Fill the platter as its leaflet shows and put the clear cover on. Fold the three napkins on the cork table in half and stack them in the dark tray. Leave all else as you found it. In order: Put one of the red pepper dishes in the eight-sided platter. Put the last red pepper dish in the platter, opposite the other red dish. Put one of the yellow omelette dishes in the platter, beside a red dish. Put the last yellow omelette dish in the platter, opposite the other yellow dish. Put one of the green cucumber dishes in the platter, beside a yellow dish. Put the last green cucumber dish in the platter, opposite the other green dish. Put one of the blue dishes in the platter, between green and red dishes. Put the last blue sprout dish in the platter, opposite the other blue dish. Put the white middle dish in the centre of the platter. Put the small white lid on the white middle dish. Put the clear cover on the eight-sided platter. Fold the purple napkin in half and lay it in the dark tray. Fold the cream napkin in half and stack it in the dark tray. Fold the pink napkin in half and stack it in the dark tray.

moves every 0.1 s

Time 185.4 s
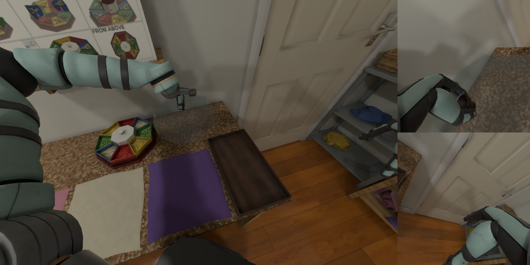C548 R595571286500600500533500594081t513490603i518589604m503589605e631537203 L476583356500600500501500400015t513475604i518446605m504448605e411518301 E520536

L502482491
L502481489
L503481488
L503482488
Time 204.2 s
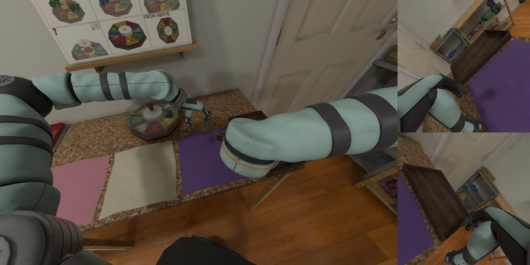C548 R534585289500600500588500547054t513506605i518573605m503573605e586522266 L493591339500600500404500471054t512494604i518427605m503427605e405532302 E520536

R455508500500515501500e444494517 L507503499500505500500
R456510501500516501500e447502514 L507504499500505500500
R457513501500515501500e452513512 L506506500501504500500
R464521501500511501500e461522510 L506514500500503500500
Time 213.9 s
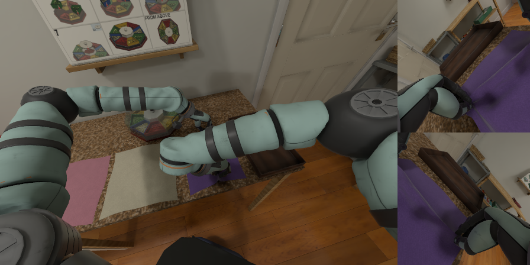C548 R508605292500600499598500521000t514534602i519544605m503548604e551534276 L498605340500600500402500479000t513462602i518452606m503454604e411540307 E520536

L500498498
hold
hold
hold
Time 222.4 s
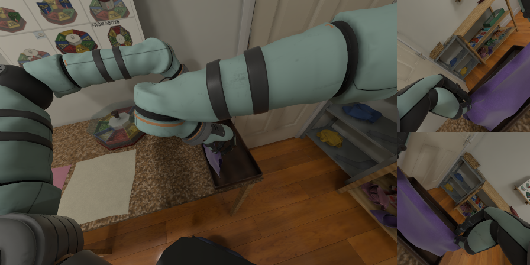C548 R508573294500600500597500523000t514534603i521543605m504548604e553510269 L497574342500600500403500477000t513462602i518452606m503454604e409527303 E520536

hold
hold
hold
hold
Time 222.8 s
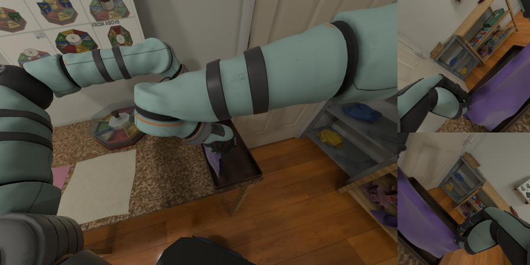C548 R508573294500600500597500523000t514534603i521543605m504548604e553510269 L497574342500600500403500477000t513462602i518452606m503454604e409527303 E520536

hold
hold
hold
hold
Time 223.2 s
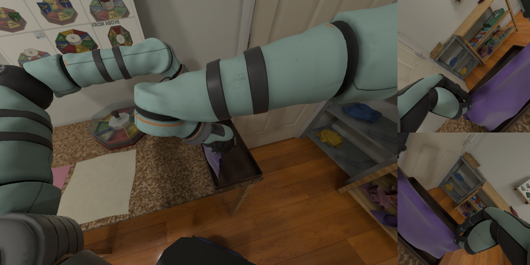C548 R508573294500600500597500523000t514534603i521543605m504548604e553510269 L497574342500600500403500477000t513462602i518452606m503454604e409527303 E520536

hold
hold
hold
hold
R502500499 L502499499
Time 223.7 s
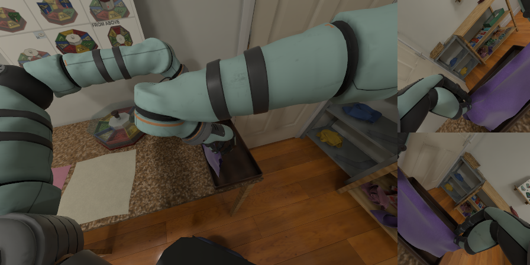C548 R508573294500600500597500523000t514534603i521543605m504548604e553510269 L497574342500600500403500477000t513462602i518452606m503454604e409527303 E520536

R504501499 L503500499
R506503500 L505503500
R506505500 L506505500
R505509500 L505508500
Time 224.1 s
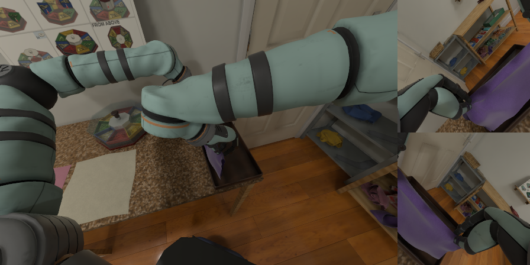C548 R510575294500600500597500523000t514534603i521543605m504548604e555512269 L498575342500600500403500477000t513462602i518452606m503454604e411528304 E520536

R504511500500500501500 L504510499500500501500
R503512500 L504512499
R504512499500500502500 L504512499500500502500
R506512499 L505511500
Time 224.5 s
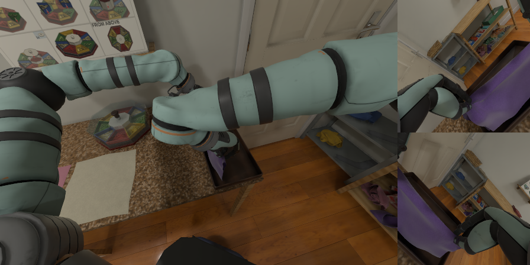C548 R511581295498600500597502523000t514534603i521543605m504548604e557516271 L500581342498600499403498477000t513462602i518452606m503454604e413530306 E520536

R508511500499500502500 L507510500500500502500
R509510501499500503500 L509510500500500503500
R510509501500500503500 L510509501500500503500
R510509501500500503500 L510508501499499503500
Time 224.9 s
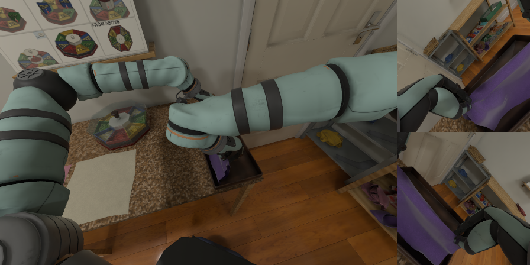C548 R515586295494600499597506523000t514534603i521543605m504548604e562520272 L503586343494600499403494477000t513461602i518452606m503454604e417532308 E520536

R510509501499500503500 L510509501
R510509501499500503500 L511509501500500503500
R511508501500500503500 L510508501500500503500
R511508501500500503500 L511508501500500503500
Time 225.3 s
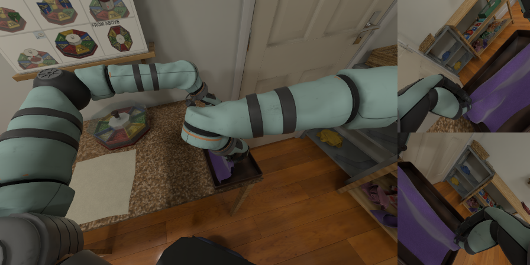C548 R519591296490599498597511523000t514534603i521543605m504548604e568524273 L507591344490599497403490476000t513461602i518452606m503454604e423533311 E520536

R511508501499500503500 L511508501500500503500
R511508502499500503500e515514500 L511507501499500503500
R511508501499500503500 L511508501499500503500
R511509501500500503500 L511508501500500503500
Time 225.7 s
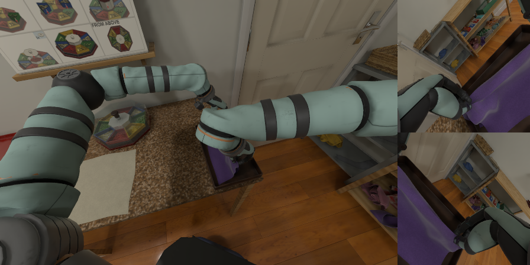C548 R523595297486599496596515523000t514534603i521543605m504548604e575529272 L511595345486599496404485477000t513461602i518452606m503454604e430535313 E520536

R511508501500500503500 L511508501500500503500
R511508501499500503500 L511507500500500503500
R511508501499500503500 L511507500500500503500
R511508501500500503500 L511508501500500503500
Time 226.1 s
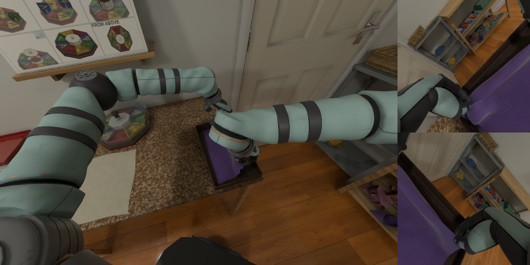C548 R528599299481598495595520523000t514534603i521543605m504548604e581533271 L516599346481598495405480477000t512461602i518453605m503454604e437537314 E520536

R511508501500500503500 L511508502500500502500
R510508501 L510508501500500502500
R510507502500500501500 L509507500
R508506501500500501500 L508506500500500501500e515504501
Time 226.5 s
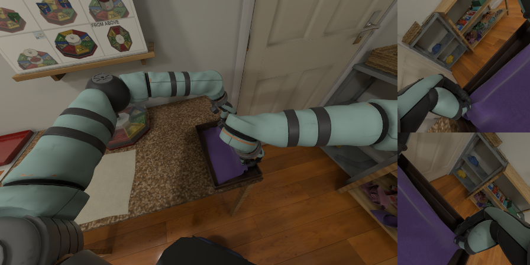C548 R532603300477597495595523523000t514534603i521543605m504548604e585536270 L521604347478597494405477477000t512461602i518453605m503454604e443540315 E520536

R506505500500500501500 L506504500
R505503500 L504502500
L502501500
R501499499
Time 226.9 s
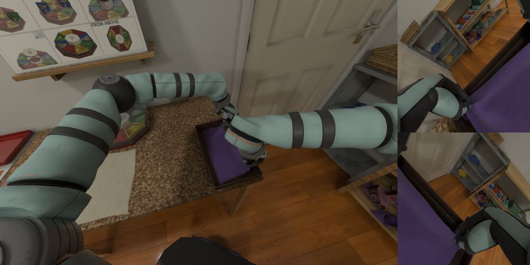C548 R534605300477597495594524523000t514534603i521543605m504548604e587537269 L523605348477597494406476477000t512461602i518453605m503454604e446540315 E520536

hold
hold
hold
L500498499500500501500
R499498499
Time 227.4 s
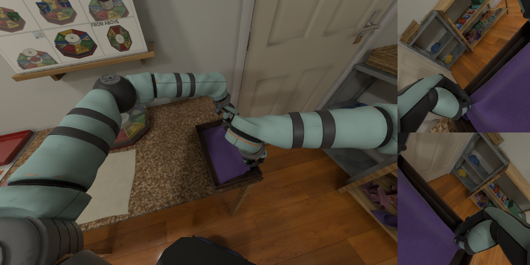C548 R534605300477597495594524523000t514534603i521543605m504548604e587537269 L523605348476597494406476477000t512461602i518453605m503454604e447540315 E520536

R498497498 L499497498500500499500
R496494498500500499500 L496494497
R494491497500500498500 L493491497501500498500
R492489497501500498500 L491488497501500497500
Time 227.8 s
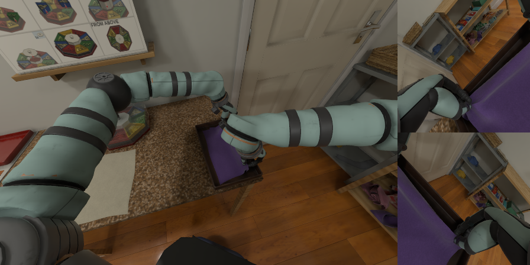C548 R533603300478597495595523523000t514534603i521543605m504548604e585536269 L521604347478597495405478477000t512461602i518453605m503454604e444539315 E520536

R490487497501500497500 L490487496501500497500
R489487496501500496500 L490486496500500497500
R489486496501500496500 L489486496500500497500
R489486496501500497500 L488486496501500497500
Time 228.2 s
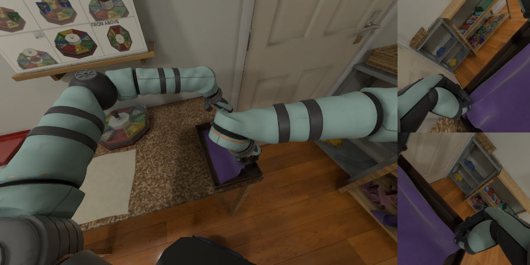C548 R528597298484599496596516523000t514534603i521543605m504548604e579531271 L516598346484599496404483477000t512461602i518453605m503454604e436536314 E520536

R489486496501500497500 L488486496501500496500
R489486496501500496500 L489486496501500496500
R489486496501500496500 L489486496501500496500
R488486496501500496500 L489486496500500496500
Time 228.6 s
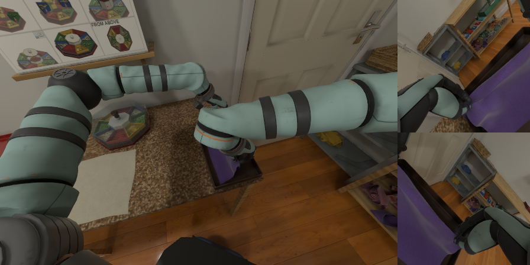C548 R523592297490599498597511524000t514534603i521543605m504548604e573525272 L511592345490599498403490476000t512461602i518453605m503454604e428534312 E520536

R489486496501500496500 L489486496500500497500
R489487496501500497500 L489486496501500497500
R490487496501500497500 L489487496501500496500
R491488497501500497500 L491488496501500497500
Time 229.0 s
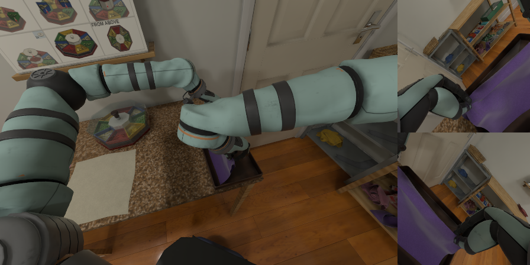C548 R518587296495600499597505524000t514534603i521543605m504548604e565520272 L506587344496600499403496476000t512461602i518453605m503454604e420533310 E520536

R492490497500500497500 L493490497500500497500
R495493497500500498500e492498500 L495493497500500498500
R497495498e497502501 L497495498
L499496499500500500500
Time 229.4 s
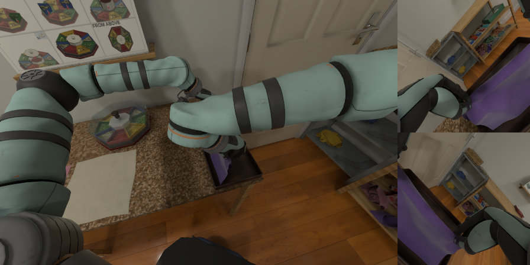C548 R516585296498600499597502524000t514534603i521543605m504548604e562519272 L505585344498600499403498476000t512461602i518453605m503454604e417532308 E520536

hold
hold
L500498498
hold
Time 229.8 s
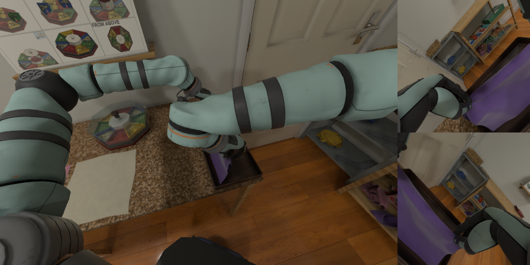C548 R516585296498600499597503524000t514534603i521543605m504548604e561519272 L504585344498600499403498476000t512461602i518453605m503454604e417532308 E520536

hold
hold
hold
R500497498501500499500 L500497499
